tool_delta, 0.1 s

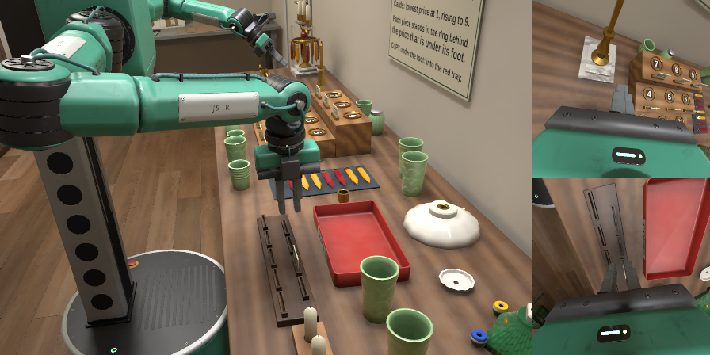R 16 431 721, 1 100 1, 99 -1 12, 18. L 40 368 1604, 69 70 -16, 5 -27 -96, 0. Base. Camera 1313, -3 46 89, 100 6 0

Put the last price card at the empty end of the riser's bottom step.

R460498517500499500500 L500500500500500500501 B500500500
